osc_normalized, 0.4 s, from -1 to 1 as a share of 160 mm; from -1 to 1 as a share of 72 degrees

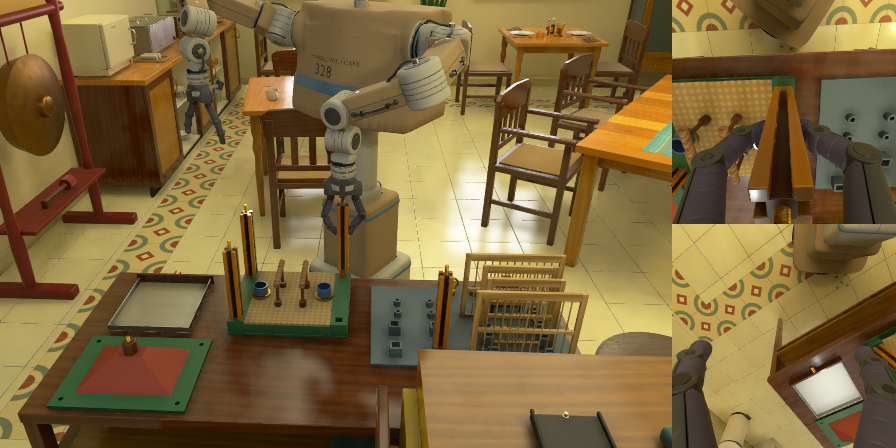R 345 -304 328, 0 0 -100, 0 100 0, 126, tips 0 -74 146, 0 74 147. L 341 189 181, 0 0 -100, -57 82 0, 18, tips 0 17 146, 0 -18 146. Base. Camera 1324 953 854, -69 -55 -47, -62 78 -1

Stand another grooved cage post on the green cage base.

[-0.003, -0.003, 0.000, 0.000, 0.000, 0.000, -1.00, 0.000, 0.000, 0.000, 0.000, 0.000, 0.000, -0.007, 0.002, -0.081, 0.000, 0.000, 0.000, 0.96, 0.000, 0.000, 0.000, 0.000, 0.000, 0.000, 0.000, 0.000, 0.000]
